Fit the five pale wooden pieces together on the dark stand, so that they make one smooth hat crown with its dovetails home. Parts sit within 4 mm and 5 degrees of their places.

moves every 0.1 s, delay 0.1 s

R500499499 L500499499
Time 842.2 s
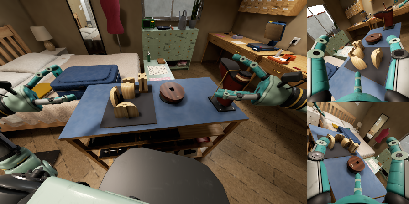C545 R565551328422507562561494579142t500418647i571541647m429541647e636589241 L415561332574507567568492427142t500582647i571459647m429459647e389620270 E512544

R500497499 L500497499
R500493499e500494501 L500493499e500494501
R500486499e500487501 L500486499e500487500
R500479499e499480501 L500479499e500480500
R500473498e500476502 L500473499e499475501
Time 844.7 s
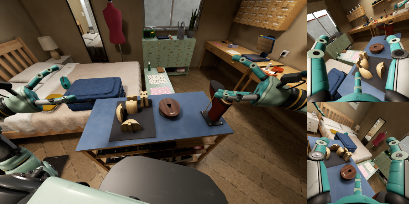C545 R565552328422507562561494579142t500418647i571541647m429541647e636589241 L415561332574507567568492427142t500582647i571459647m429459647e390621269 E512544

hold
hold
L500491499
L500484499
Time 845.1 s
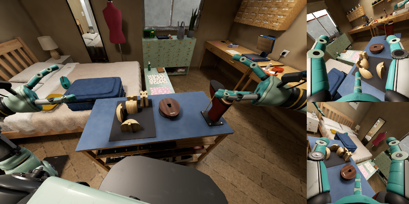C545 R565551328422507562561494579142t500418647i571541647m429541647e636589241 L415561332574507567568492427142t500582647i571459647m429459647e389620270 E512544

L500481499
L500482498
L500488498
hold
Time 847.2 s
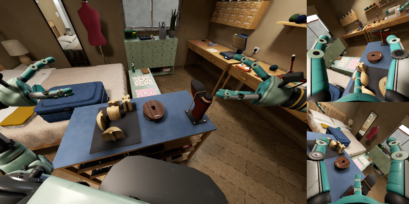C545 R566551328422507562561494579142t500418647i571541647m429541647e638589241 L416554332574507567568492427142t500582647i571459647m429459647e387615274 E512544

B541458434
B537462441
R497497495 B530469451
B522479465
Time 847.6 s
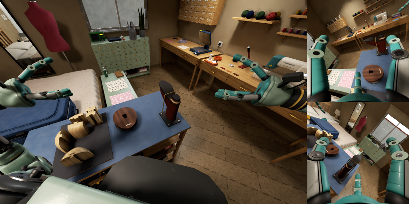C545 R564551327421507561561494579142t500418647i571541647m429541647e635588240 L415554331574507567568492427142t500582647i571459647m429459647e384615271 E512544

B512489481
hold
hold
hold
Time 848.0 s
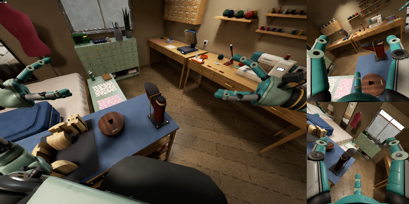C545 R563551327421507561561494579142t500418647i571541647m429541647e634588240 L414554331574507567568492427142t500582647i571459647m429459647e383615271 E512544

hold
hold
hold
hold
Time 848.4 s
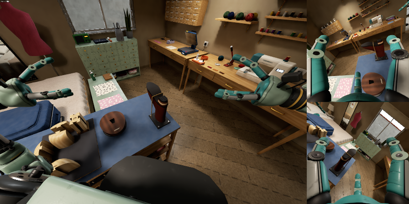C545 R565551328422507562561494579142t500418647i571541647m429541647e636589242 L415554332574507567567492427142t500582647i571459647m429459647e386615273 E512544

hold
hold
hold
hold
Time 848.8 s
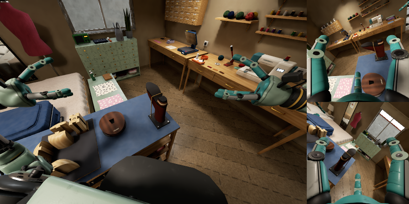C545 R565551328421507562561494579142t500418647i571541647m429541647e636589241 L415554331574507567568492427142t500582647i571459647m429459647e386615273 E512544

hold
E508501
E531503
E564506
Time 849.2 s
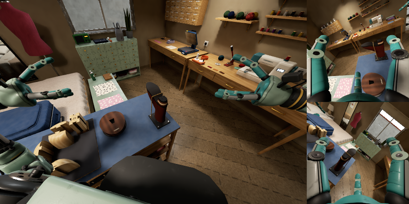C545 R565551328422507562562494578142t500418647i571541647m429541647e636589240 L416554332574507567567492426142t500582647i571459647m429459647e386615274 E512544

E597510
E619512
E625513
E614511
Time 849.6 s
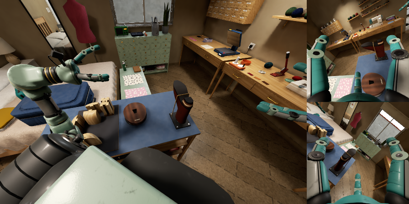C547 R594551300448507585585494553142t500418647i571541647m429541647e631588194 L455553355592507538538492408142t500582647i571459647m429459647e407615310 E532546

E587509
hold
hold
hold
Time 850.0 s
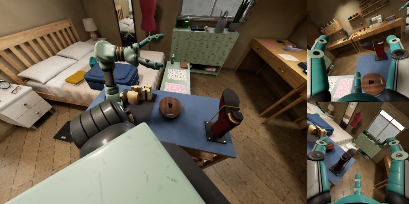C549 R614550256486507599599494514142t500418647i571541647m429541647e605587144 L509553363600507497498492400142t500582647i571459647m429459647e448614341 E556549

hold
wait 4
L500498499
L503498498499501501500
L506497497499501502500
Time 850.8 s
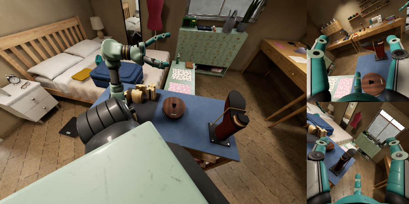C549 R615550253489507599599494511142t500418647i571541647m429541647e603587141 L513553363600507494495492400142t500582647i571459647m429459647e451614343 E558549

L510497497498502503500
L513496496497502505500
L517495495496502506500
L520495494495502507500
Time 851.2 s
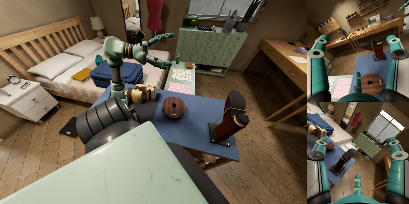C549 R615550253489507599599494511142t500418647i571541647m429541647e603587141 L516552362599511492493489401142t500582647i571459647m429459647e451612345 E558549

L522496493495502508500
L524496493495502510500e507480518
L525497492494501511500
L526498492494500513500
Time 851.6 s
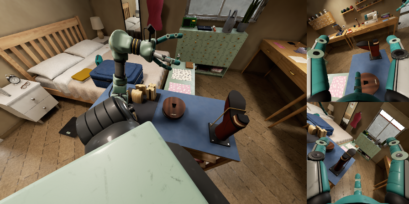C549 R615550253489507599599494511142t500418647i571541647m429541647e603587141 L524551360597520489492482402142t500582647i571459647m429459647e452606350 E558549

L526501491493499514500
L525503492493497515500
L523505493493495515500
L521507495494493516500
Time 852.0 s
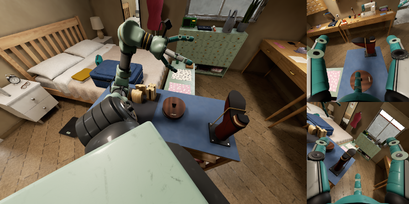C549 R615550253489507599599494511142t500418647i571541647m429541647e603587141 L534552357593535487497473404142t500582647i571459647m429459647e453596357 E558549

L518510497494491517500
L515513499494489518500e495463514
L511516502494487518500e492461512
L506518506494484517500e490463509
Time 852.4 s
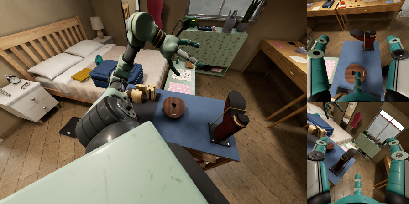C549 R615550253489507599599494511142t500418647i571541647m429541647e603587141 L541556356584554492513466407142t500582647i571459647m429459647e453583363 E558549

L500520509494482516500e488464506
L495521513495479516500e486464504
L490523516495478515500e486467502
L485523519496476514500e484468500
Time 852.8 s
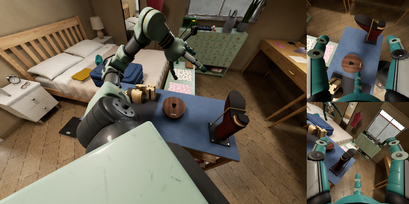C549 R615550253489507599599494511142t500418647i571541647m429541647e603587141 L542564360571570505540465415142t500582647i571459647m429459647e448570365 E558549

L479524522496475513500e481472498
L474523523497474511500e480471495
L469524524497473510500e479474494
L466523524497473509500e478478493
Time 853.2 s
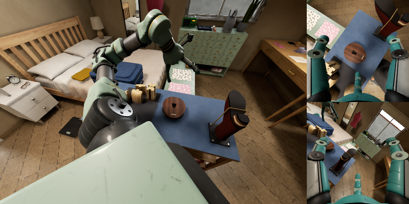C549 R615549253489507599599494511142t500418647i571541647m429541647e603587141 L535573368555581520568470433142t500582647i571459647m429459647e442558364 E558549

L463523523497473508500e479482491
L460522522498473507500
L459521520498474506500e479485490
Re501502502 L458519517498475505500e480489488
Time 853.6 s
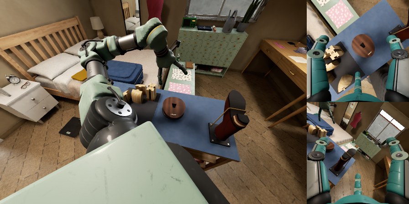C549 R615550253489507599599494511142t500418647i571541647m429541647e603587141 L522582377537587532589477461142t500582647i571459647m429459647e433551361 E558549

L459518515499476504500e480492489
L460516513499478503500e482495489
L462517510499479503500e484496490
L465515508499481502500e485497490
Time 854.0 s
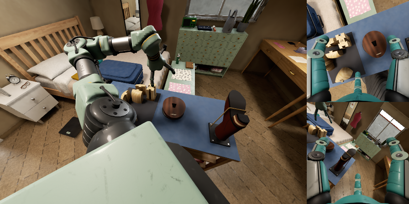C549 R615550253489507599599494511142t500418647i571541647m429541647e603587141 L508589383522589539598481490142t500582647i571459647m429459647e425546356 E558549

L469513506499483501500e487499491
L473511504499486501500
L477510502499489501500
L481508501500491501500
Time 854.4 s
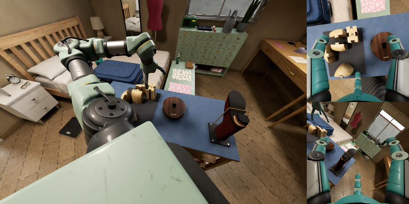C549 R615550253489507599599494511142t500418647i571541647m429541647e603587141 L496595386511590541598482511142t500582647i571459647m429459647e420546352 E558549

L486506500500493501500
L491503499
L495500499500498500500
hold
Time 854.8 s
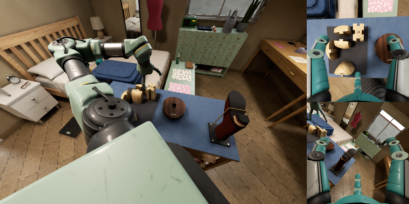C549 R615550253489507599599494511142t500418647i571541647m429541647e603587141 L491598387507590542596484520142t500582647i571459647m429459647e417545350 E558549

hold
hold
L500507505496500501500t500493500i494503500m506503500
L501516513492500501500t500488500i489506500m511506500
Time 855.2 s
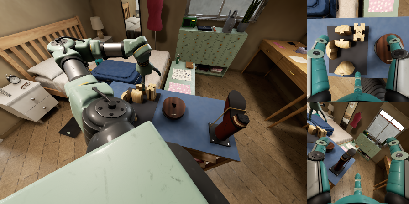C549 R615550253489507599599494511142t500418647i571541647m429541647e603587141 L490598387506591542596483521142t500582647i571459647m429459647e417544350 E558549

L502529523486500502500t500489500i490506500m510506500
L503537530482500503500t500491500i491506500m509506500
L504544534480500503500t500494500i491506500m509506500
L504545535479500503500t500495500i490506500m510506500
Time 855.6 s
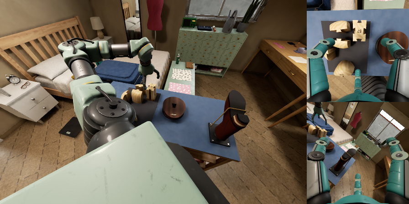C549 R615550253489507599599494511142t500418647i571541647m429541647e603587142 L491609395503597525597491523119t500568647i558467647m442467647e422547354 E558549

L503541531482500502500t500495500i490505500m510505500
L502534525485500502500t500493500i490505500m510505500
L501525516491500501500t500492500i490505500m510505500
L500518509495500501500t500492500i490506500m510506500
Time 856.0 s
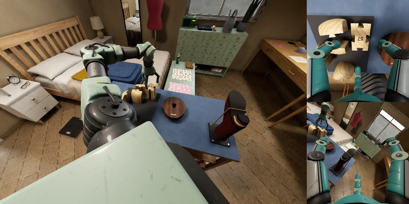C549 R615550253489507599599494511142t500418647i571541647m429541647e603587141 L492624405500600503597499525096t500560647i546473647m454473647e434554361 E558549

L500511503t500492500i490506500m510506500
L500506500t500492500i490506500m510506500
L500502499500500500500t500491500i496503500m504503500
Lt500490500i495503500m505503500
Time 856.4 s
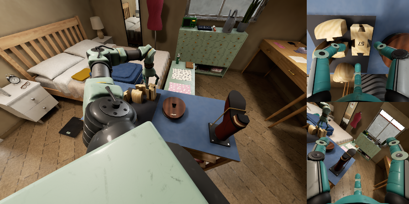C549 R615550253489507599599494511142t500418647i571541647m429541647e603587141 L493628407500600500597500525072t500550647i535480647m465480647e438557363 E558549

Lt500488500
Lt500497499i495503499m505503499
Lt500487497i482510494m518510494
Lt500497499i497502499m503502499
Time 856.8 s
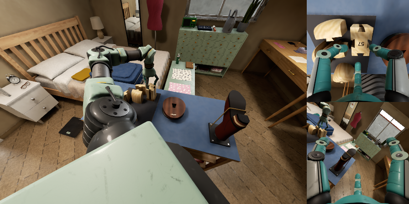C549 R615550253489507599599494511142t500418647i571541647m429541647e603587141 L493628407500600499597500525058t500540647i530483646m470483646e439557363 E558549

Lt500487497i488507496m512507496
Lt500502502i509495503m491495503
hold
Lt500505502
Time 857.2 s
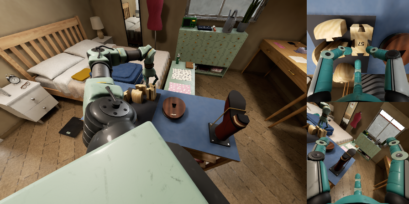C549 R615550253489507599599494511142t500418647i571541647m429541647e603587141 L493628407500600499597500525043t500532646i524486645m476486645e439557363 E558549

hold
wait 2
L503501497
L506504496500501500500
L506511496
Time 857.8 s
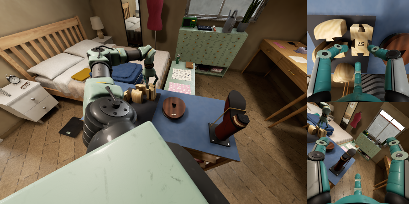C549 R615550253489507599599494511142t500418647i571541647m429541647e603587141 L493628407500600499597500525055t500536647i531482647m469482647e439557363 E558549

L504517497
L501520498
L500519498
L499515499
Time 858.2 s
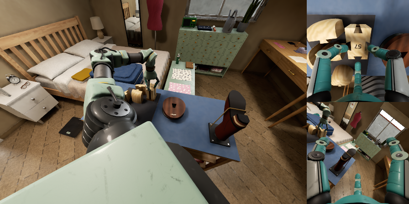C549 R615550253489507599599494511142t500418647i571541647m429541647e603587141 L495634406500600499597500524055t500536647i531482647m469482647e440559364 E558549

L499512499
L500509499
L500507498
hold
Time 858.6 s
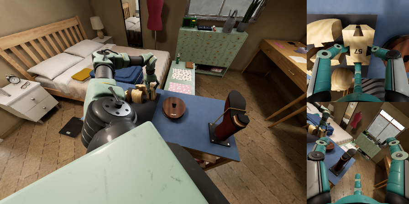C549 R615550253489507599599494511142t500418647i571541647m429541647e603587141 L495639406500600499597500524055t500536647i531482647m469482647e442561364 E558549

L499501499
hold
hold
hold
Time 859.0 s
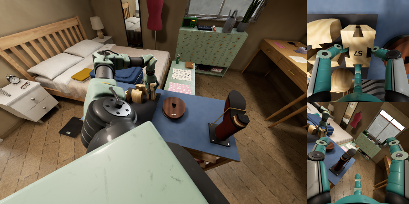C549 R615550253489507599599494511142t500418647i571541647m429541647e603587141 L495641406500600499597500524055t500536647i531482647m469482647e442561364 E558549

Lt500495500i495503500m505503500
hold
Lt500495500i495503500m505503500
Lt500495500i495503500m505503500
Lt500495500i495502500m505503500
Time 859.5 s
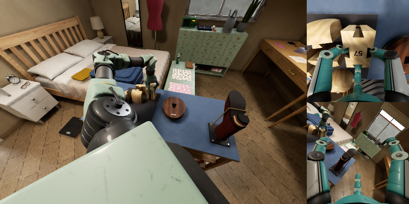C549 R615550253489507599599494511142t500418647i571541647m429541647e603587141 L495641406500600499597500524045t500531647i527485647m474485647e442561364 E558549

Lt500494498i492504497m508504497
Lt500483493i478512489m520512489
Lt500475487i469519480m529517481
Lt500478489i473518483m523513486
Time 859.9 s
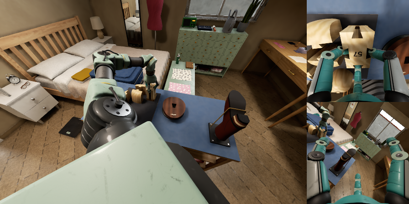C549 R615550253489507599599494511142t500418647i571541647m429541647e603587141 L495641406500600499597500524034t500527646i522486646m481489644e442561364 E558549

Lt500485494i481514490m515508493
Lt500487495i484513491m512506494
Li484514491
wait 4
L500497498
Li485515491
hold
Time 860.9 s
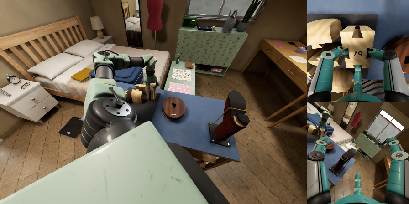C549 R615550253489507599599494511142t500418647i571541647m429541647e603587141 L495641406500600499597500524034t500527646i522486646m482489644e442561364 E558549

L500497499
hold
hold
hold
hold
